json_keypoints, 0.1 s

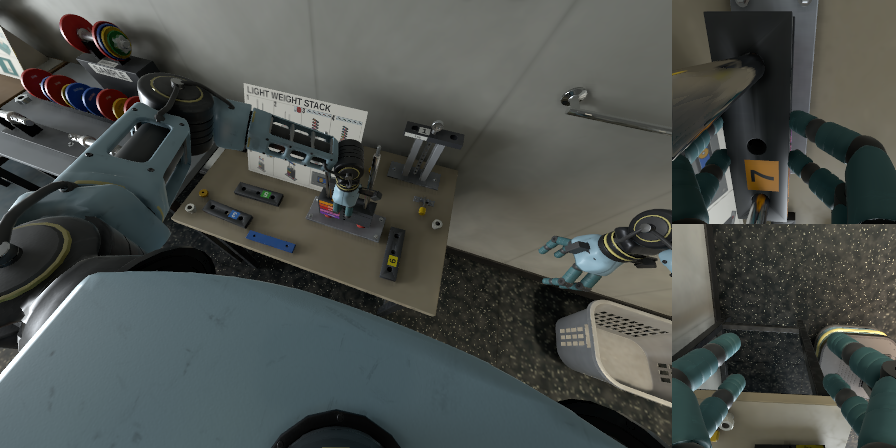R 443 -440 162, 0 0 -100, -100 -7 0, 64, tips 19 -40 131, 19 40 131, -19 40 131, -19 -41 131. L 454 113 120, 7 1 -100, -100 0 -7, 45, tips 18 10 129, 19 -51 132, -19 -51 132, -19 9 130. Base. Camera 112 20 713, 42 15 -90, 34 -94 0
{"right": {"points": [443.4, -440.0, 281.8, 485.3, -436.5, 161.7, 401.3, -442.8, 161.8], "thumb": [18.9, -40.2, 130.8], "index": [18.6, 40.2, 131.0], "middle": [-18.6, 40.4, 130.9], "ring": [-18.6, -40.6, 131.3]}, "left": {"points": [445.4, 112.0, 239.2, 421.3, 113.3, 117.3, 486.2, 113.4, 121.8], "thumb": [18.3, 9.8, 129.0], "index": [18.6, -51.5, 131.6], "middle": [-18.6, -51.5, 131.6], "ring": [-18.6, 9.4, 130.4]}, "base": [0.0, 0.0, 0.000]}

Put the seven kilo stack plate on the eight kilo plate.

{"right": {"points": [443.9, -440.1, 281.8, 485.7, -436.6, 161.8, 401.8, -442.8, 161.8], "thumb": [18.9, -40.0, 130.8], "index": [18.6, 41.2, 130.9], "middle": [-18.6, 41.4, 130.9], "ring": [-18.6, -40.3, 131.3]}, "left": {"points": [445.1, 112.3, 238.1, 411.0, 113.6, 115.1, 497.6, 113.5, 121.7], "thumb": [18.3, 25.8, 128.0], "index": [18.6, -58.5, 130.6], "middle": [-18.6, -59.5, 130.6], "ring": [-18.6, 16.4, 128.4]}, "base": [0.0, 0.1, 0.000]}
